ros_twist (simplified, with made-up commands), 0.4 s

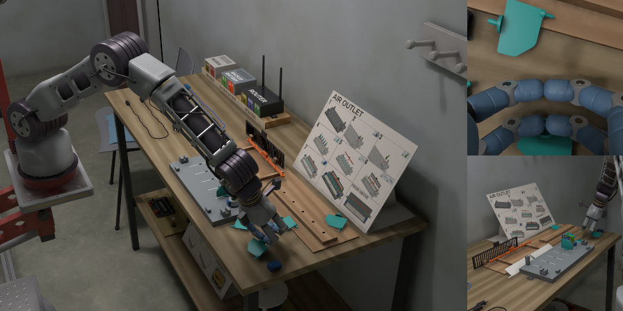R 753 -565 26, 38 3 -92, 27 -96 8, 0, tips 19 -7 130, 18 6 129, -18 8 131, -18 -8 130. Base. Camera 175 -1574 980, 37 77 -52, 90 -44 -1

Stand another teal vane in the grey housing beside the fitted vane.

twist: {linear: {x: 0.006, y: -0.025, z: -0.012}, angular: {x: -0.02, y: 0.09, z: -0.55}}
gripper: {position: 0.000}
thumb: {thumb_x: 0.000, thumb_y: 0.000, thumb_z: 0.000}
index: {index_x: 0.000, index_y: 0.000, index_z: 0.000}
middle: {middle_x: 0.000, middle_y: 0.000, middle_z: 0.000}
ring: {ring_x: 0.000, ring_y: 0.000, ring_z: 0.000}
cmd_vel: {linear: {x: 0.000, y: 0.000}, angular: {z: 0.000}}
